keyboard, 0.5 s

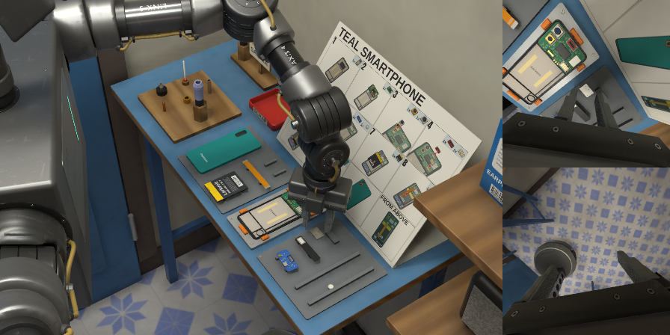R 59 881 295, 0 100 0, 19 0 -98, 110. L 119 1081 898, 0 100 0, 94 -1 -33, 33. Base. Camera 1939, -1 72 70, 100 1 0

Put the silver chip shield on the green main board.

L> f2 w1 q41
